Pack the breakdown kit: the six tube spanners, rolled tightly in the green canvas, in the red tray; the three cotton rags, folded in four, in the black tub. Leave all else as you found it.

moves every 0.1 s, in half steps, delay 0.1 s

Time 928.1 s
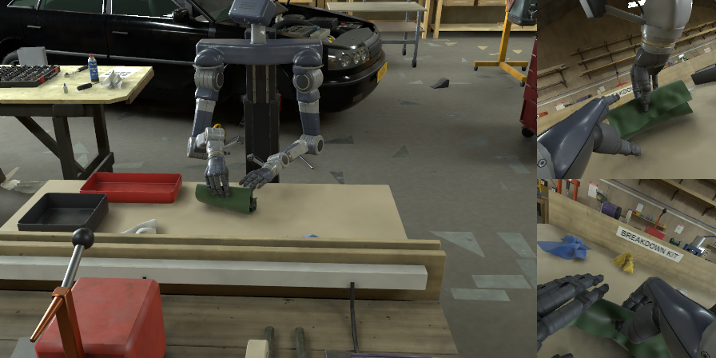C525 R461721674525592470486473405008t515526625i520552626m503545625r488549620l473550609e424718778 L478729685453566441514571569096t517481628i525364606m504353608r483361603l463379588e548723798

hold
hold
hold
hold
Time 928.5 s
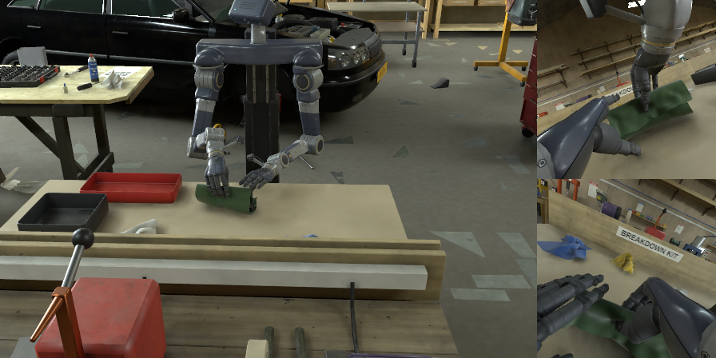C525 R461721674525592470486473405008t515526625i520552626m503545625r488549620l473550609e424718778 L478729685453566441514571569096t517481628i525364606m504353608r483361603l463379588e548723798

hold
hold
hold
hold
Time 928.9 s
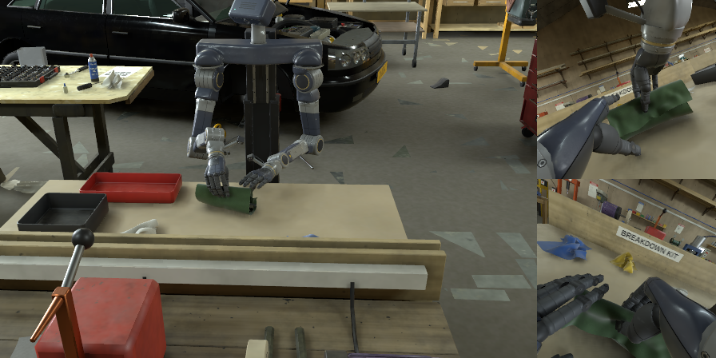C525 R461721674525592470486473405008t515526625i520552626m503545625r488549620l473550609e424718778 L478729685453566441514571569096t517481628i525364606m504353608r483361603l463379588e548723798

hold
hold
hold
hold
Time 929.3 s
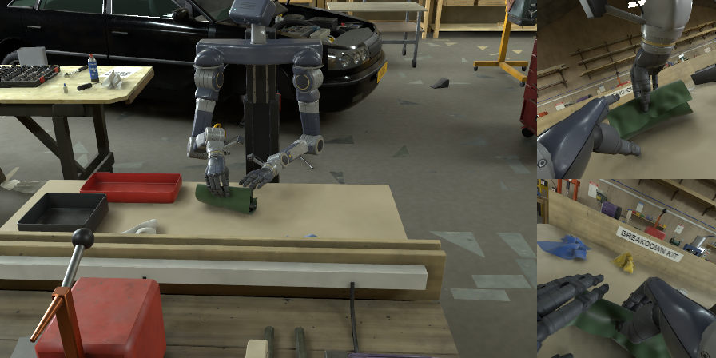C525 R461721674525592470486473405008t515526625i520552626m503545625r488549620l473550609e424718778 L478729685453566441514571569096t517481628i525364606m504353608r483361603l463379588e548723798

hold
hold
hold
L501498501
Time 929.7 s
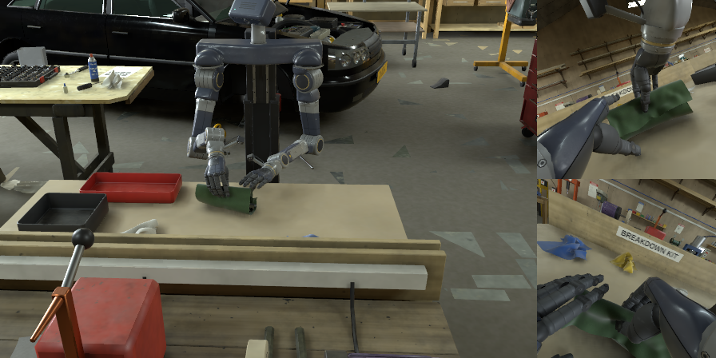C525 R461721674525592470486473405008t515526625i520552626m503545625r488549620l473550609e424718778 L478729685453566441514571569096t517481628i525364606m504353608r483361603l463379588e548723798

L500494503e508500494
Lt498503499
hold
L502498504t498502500
